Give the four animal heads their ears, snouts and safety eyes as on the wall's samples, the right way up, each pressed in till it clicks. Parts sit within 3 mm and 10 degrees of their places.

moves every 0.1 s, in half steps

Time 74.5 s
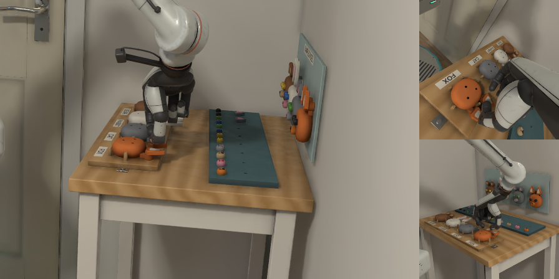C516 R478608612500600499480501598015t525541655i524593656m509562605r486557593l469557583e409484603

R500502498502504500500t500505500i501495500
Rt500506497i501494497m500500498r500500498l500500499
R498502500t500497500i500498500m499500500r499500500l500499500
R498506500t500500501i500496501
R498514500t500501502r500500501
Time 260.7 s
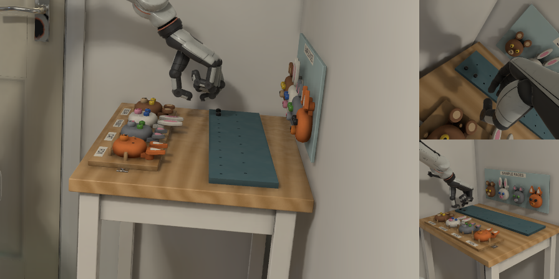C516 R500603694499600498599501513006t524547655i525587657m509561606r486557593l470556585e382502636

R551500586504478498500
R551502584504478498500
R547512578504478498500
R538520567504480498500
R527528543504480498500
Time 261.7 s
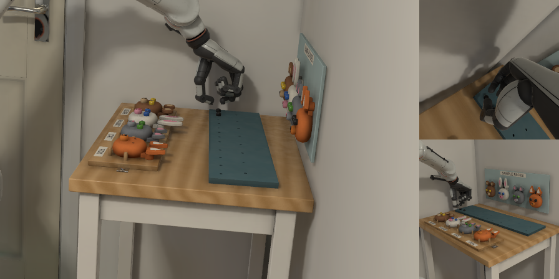C516 R514610716500600500592500540006t524547655i525587657m509561606r486557593l470556585e401514648

R506504498
R512508498
R510514500
R504514500
R500514500
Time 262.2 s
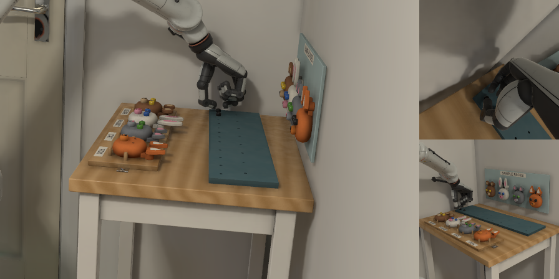C516 R516613717500600500592500540006t524547655i525587657m509561606r486557593l470556585e403515649

R500512498
R500506498
hold
R498498498
hold
Rt500502500i500497500
Rt500504500i501495500
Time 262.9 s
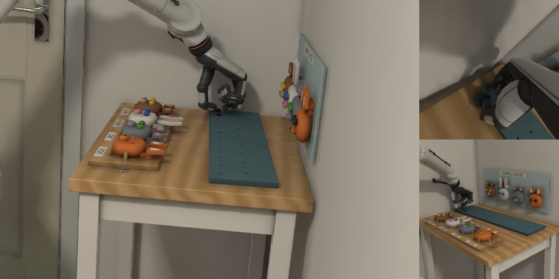C516 R516615717500600500592500540004t525548655i525586657m509561606r486557593l470556585e404516649

R498498498t500504500i501495500
Rt500504500i501495500
Rt500498500i500495500
Ri500495500
Rt500501499i500499499m500500499l500500499
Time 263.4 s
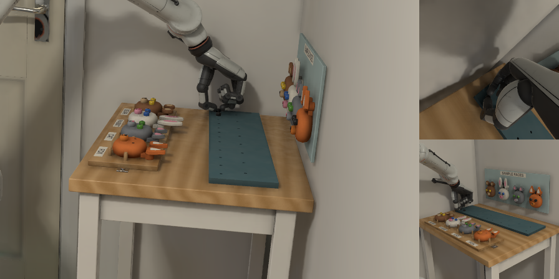C516 R516615716500600500592500540000t524548655i526579657m509561605r486557593l470556585e404515649

Rt500504498m500500496r500500497l500500497
Rt500505499i500499499m500500495r500500496l500500496
R498496498m500500495r500500496
R498494498m500500496r500501496l500501497
R498490500m500501497l500501497
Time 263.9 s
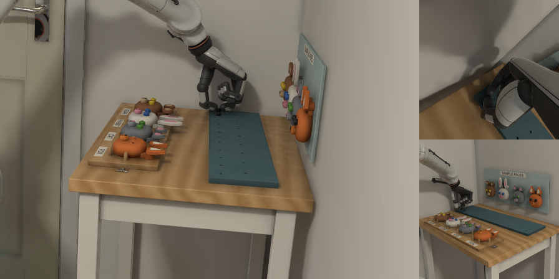C516 R516614716500600500592500540000t524551655i526580657m509562599r486558588l469556580e403515649

R500482500
R500474498
R498468496
R496458488
R491446476
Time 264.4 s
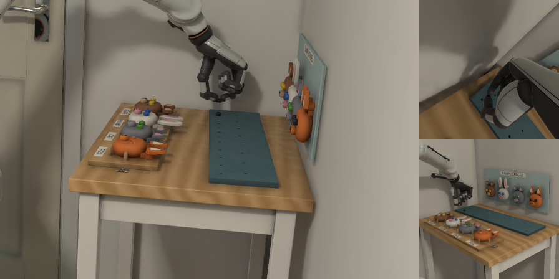C516 R515606715500600500592500540000t524551655i526580657m509563597r486558587l469557578e401514648

R478446449500502500500
R467460423
R461476403500502500500
R459490399
R456498395498502502500
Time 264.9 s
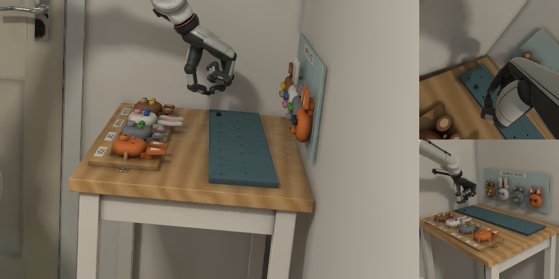C516 R506599693501600501592498538000t524551655i526580657m509563597r486558587l469557578e388504636

R458498397498502502500
R458498397498502502500
R456500395498502502500
R456500395498502502500
R458500397498502502500
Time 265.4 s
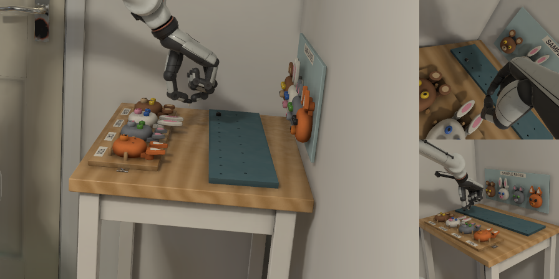C516 R494599665501600501593498537000t524551655i526580657m509563597r486558587l469557578e372499626

R458498397498502502500
R458500397498502502500
R458500397498502502500
R458500397498502502500
R456500397498502502500
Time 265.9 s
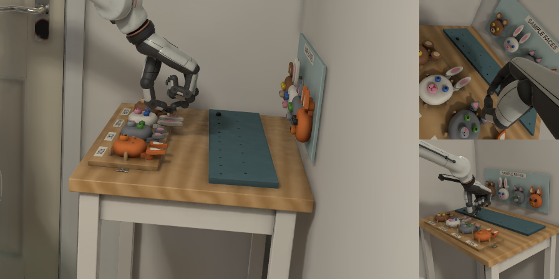C516 R483598637502600501594498535000t524551655i526580657m509563597r486558587l469557578e358498623

R456500395498502504500
R458500397498502504500
R460502397498502502500
R461504401498502502500
R463508411
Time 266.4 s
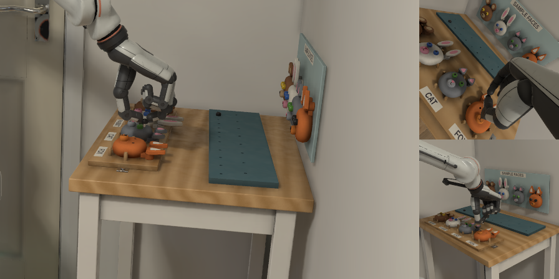C516 R472599610501600501594498533000t524551655i526580657m509563597r486558587l469557578e351498625

R472512433498502502500
R483516457498504502500
R491512476
R498504492
hold
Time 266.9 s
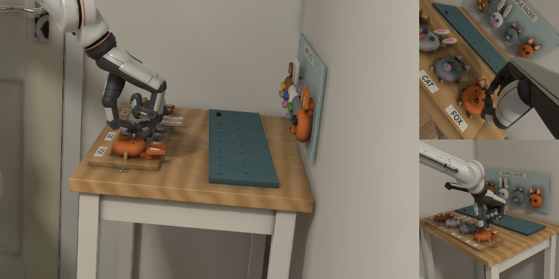C516 R469602602501600501595499531000t524551655i526580657m509563597r486558587l469557578e352498625

hold
R500512500
R500522500500498502500
R500520500
R502512500
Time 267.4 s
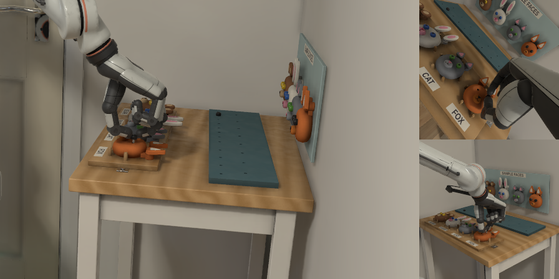C516 R469605602500600501595500532000t524551655i526580657m509563597r486558587l469557578e354498624

R500510500
R498510500i501497498m500500499r499501499
R498506498
R496502498
Ri500497499
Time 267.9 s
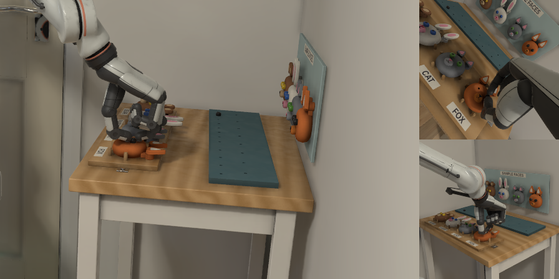C516 R468607602500600501595500532000t524551655i526580656m509563597r486559586l469557578e354498624

hold
hold
R500502500t500501500i500498500
Rt500501500i501500500
Rt500499500i500501500
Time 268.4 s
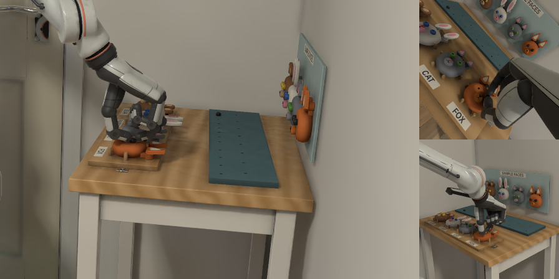C516 R468607602500600501595500532000t524551655i526580657m509562597r486559586l469557578e354498624

R498498500t500498500i500502500
R498490500498498500500t500497500i499503500
R500484500t500497500i499504500
R500486500498498500500m500500502r500499502l500500502
Ri500502500m500500503r500500503l501499503
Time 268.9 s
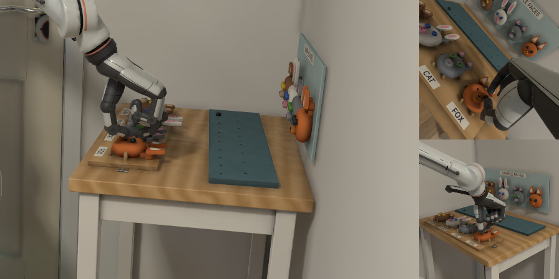C516 R468605602500600499594501533004t524548655i525584657m509562598r486558587l469557579e353498625

Rm500500503r500500503l501498504
Rm500500503r500500503l501499503
Rm499500503r500500503l500500503
Rt501501500m499500503r500500503
R500500502m500500503r500499502
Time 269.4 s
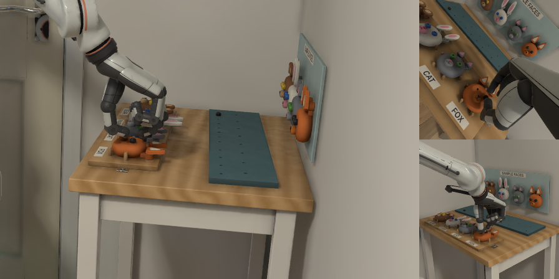C516 R468605602500600499594501534004t524548655i526585657m509562602r486558592l469556584e353498625

Rm500500503l501500501
Rr500499501
Rm500500502
Rm500500501
hold
Rt499505500i500495500
hold
Rt500505500i501495500
